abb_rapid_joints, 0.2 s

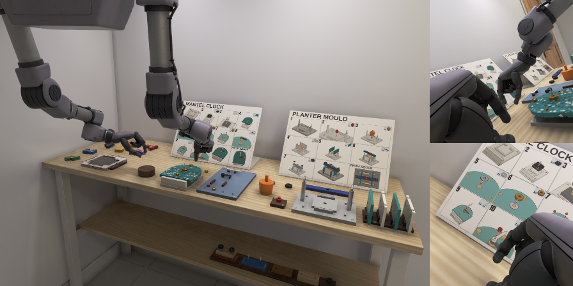R joints -4 1 75 20 -20 -6, 473 -243 62, 25 22 -94, 97 -11 23, 13, tips 15 26 124, 22 66 125, 5 43 74, -11 40 66, -27 38 59. L joints 3 -6 66 76 -68 -90, 379 -18 95, 1 -65 -76, -43 69 -59, 6, tips 15 -32 124, 22 -61 125, 5 -44 74, -11 -40 66, -27 -38 59. Torso joints 790. Base. Camera -801 -504 511, 95 14 -28, 15 -99 2
T_ROB_R: MoveAbsJ [-3.8,0.9,74.8,20.4,-20.4,-5.9], vmax, fine, tool0;
T_ROB_R: g_MoveTo 13.4;
T_ROB_R: Set_thumb [15.3,26.3,124.4];
T_ROB_R: Set_index [22.1,65.8,125.5];
T_ROB_R: Set_middle [5.0,43.5,73.9];
T_ROB_R: Set_ring [-11.3,39.8,65.8];
T_ROB_R: Set_little [-27.0,37.6,59.5];
T_ROB_L: MoveAbsJ [3.2,-5.5,66.3,75.9,-68.0,-89.9], vmax, fine, tool0;
T_ROB_L: g_MoveTo 5.7;
T_ROB_L: Set_thumb [14.9,-31.6,124.3];
T_ROB_L: Set_index [21.7,-60.9,125.0];
T_ROB_L: Set_middle [5.0,-43.7,73.9];
T_ROB_L: Set_ring [-11.3,-40.5,65.9];
T_ROB_L: Set_little [-27.1,-38.1,59.2];
Set_torso [790.1];
Set_base [0.0,0.0,0.0];

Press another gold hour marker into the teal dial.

T_ROB_R: MoveAbsJ [-5.7,0.6,74.7,9.9,-18.2,11.9], vmax, fine, tool0;
T_ROB_R: g_MoveTo 13.7;
T_ROB_R: Set_thumb [15.2,25.9,124.4];
T_ROB_R: Set_index [22.2,65.8,125.5];
T_ROB_R: Set_middle [5.0,43.6,73.5];
T_ROB_R: Set_ring [-11.3,39.8,65.9];
T_ROB_R: Set_little [-27.3,37.6,59.0];
T_ROB_L: g_MoveTo 5.3;
T_ROB_L: Set_thumb [14.9,-31.9,124.2];
T_ROB_L: Set_index [21.8,-60.9,125.0];
T_ROB_L: Set_middle [5.0,-43.8,73.8];
T_ROB_L: Set_ring [-11.4,-40.5,66.0];
T_ROB_L: Set_little [-27.2,-38.0,58.4];
Set_base [-0.2,0.0,0.0];
